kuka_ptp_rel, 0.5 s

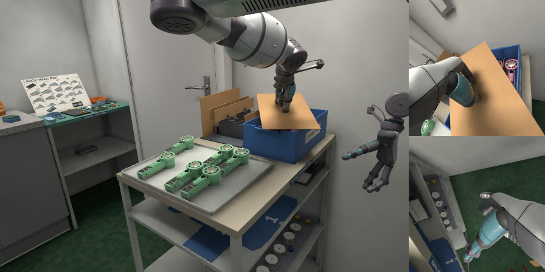R joints -17 13 -5 137 26 -97 142, 302 -120 789, 39 72 -58, -41 -42 -81, 119, tips 21 -14 152, 30 130 154, 6 130 155. L joints 102 35 -110 121 40 -53 69, 570 -52 974, 3 -1 -100, -79 61 -3, 0, tips 22 -44 152, 25 -72 153, 9 -56 78. Torso joints 539. Base. Camera -59 763 1237, 78 -53 -33, -58 -81 -7

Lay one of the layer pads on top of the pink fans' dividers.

L: PTP_REL {A1 10.64, A2 -6.98, A3 -11.77, A4 -9.74, A5 29.42, A6 26.44, A7 -40.47}
